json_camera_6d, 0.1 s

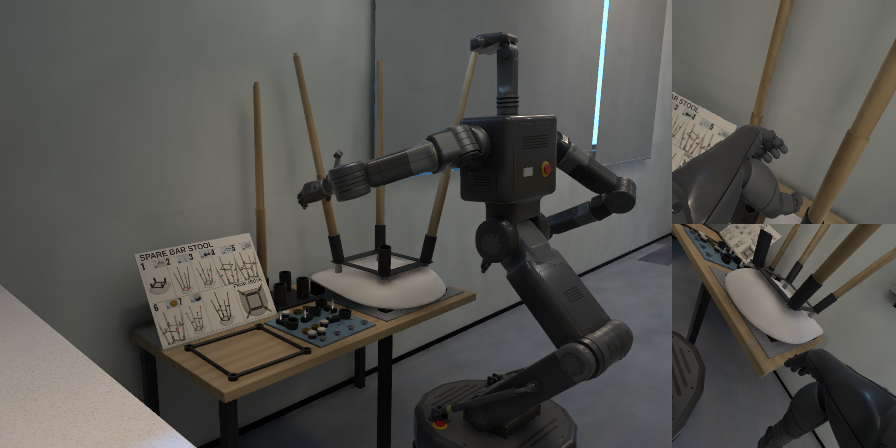R 615 187 2173, -16 95 26, -94 -23 25, 96, tips 15 -12 123, 21 106 124, 4 106 125, -13 107 122, -28 104 102. L -65 -90 2026, 12 38 92, 99 5 -15, 58, tips 15 -10 124, 21 -83 125, 4 -84 125, -13 -84 122, -28 -86 109. Base. Camera 1266, 0 -98 -21
{"right": {"position": [0.615, 0.187, 2.173], "rotation": [-0.293, 0.201, -0.935, -0.942, -0.225, 0.247], "gripper": 0.096, "thumb": [0.015, -0.012, 0.123], "index": [0.021, 0.106, 0.124], "middle": [0.004, 0.106, 0.125], "ring": [-0.013, 0.107, 0.122], "little": [-0.028, 0.104, 0.102]}, "left": {"position": [-0.065, -0.090, 2.026], "rotation": [0.102, -0.925, 0.366, 0.988, 0.051, -0.146], "gripper": 0.058, "thumb": [0.015, -0.010, 0.124], "index": [0.021, -0.083, 0.125], "middle": [0.004, -0.084, 0.125], "ring": [-0.013, -0.084, 0.122], "little": [-0.028, -0.086, 0.109]}, "base": [0.000, 0.000, 0.000]}

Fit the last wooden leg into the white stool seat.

{"right": {"position": [0.615, 0.187, 2.173], "rotation": [-0.293, 0.201, -0.935, -0.942, -0.225, 0.247], "gripper": 0.096, "thumb": [0.015, -0.012, 0.123], "index": [0.021, 0.106, 0.124], "middle": [0.004, 0.106, 0.125], "ring": [-0.013, 0.107, 0.122], "little": [-0.028, 0.104, 0.102]}, "left": {"position": [-0.120, -0.076, 2.012], "rotation": [0.009, -0.934, 0.357, 1.000, 0.010, 0.002], "gripper": 0.059, "thumb": [0.015, -0.010, 0.124], "index": [0.022, -0.083, 0.125], "middle": [0.004, -0.084, 0.125], "ring": [-0.013, -0.083, 0.122], "little": [-0.028, -0.086, 0.109]}, "base": [0.000, 0.000, 0.000]}
